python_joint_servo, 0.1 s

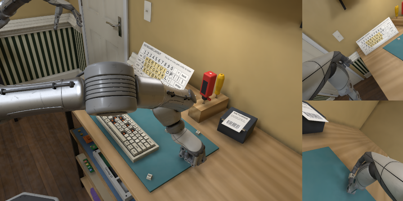R joints 97 65 -124 78 -105 64 -67, 668 -498 12, 2 -5 -100, 29 -95 5, 5, tips 17 35 122, 19 66 124, 7 47 80, -11 44 71. L joints 55 74 -19 130 75 -100 59, 567 322 294, 0 0 -100, -100 0 0, 104, tips 9 10 133, 25 -112 135, 7 -113 135, -11 -113 131. Torso joints 712. Base. Camera 195 -836 675, 51 63 -58, 80 -60 5
right.servo_j([1.696, 1.134, -2.168, 1.360, -1.836, 1.122, -1.169])
right.gripper.move(0.005)
right.move_thumb(0.017, 0.035, 0.122)
right.move_index(0.019, 0.066, 0.124)
right.move_middle(0.007, 0.047, 0.080)
right.move_ring(-0.011, 0.044, 0.071)
left.servo_j([0.968, 1.295, -0.332, 2.262, 1.311, -1.749, 1.027])
left.gripper.move(0.104)
left.move_thumb(0.009, 0.010, 0.133)
left.move_index(0.025, -0.112, 0.135)
left.move_middle(0.007, -0.113, 0.135)
left.move_ring(-0.011, -0.113, 0.131)
torso.move(0.712)
base.move(0.000, 0.000, 0.000)

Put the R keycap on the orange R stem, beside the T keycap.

right.servo_j([1.693, 1.132, -2.169, 1.358, -1.836, 1.122, -1.169])
right.gripper.move(0.002)
right.move_thumb(0.017, 0.037, 0.122)
right.move_index(0.018, 0.064, 0.123)
right.move_middle(0.007, 0.047, 0.079)
right.move_ring(-0.011, 0.044, 0.070)
left.servo_j([0.969, 1.295, -0.333, 2.261, 1.310, -1.749, 1.026])
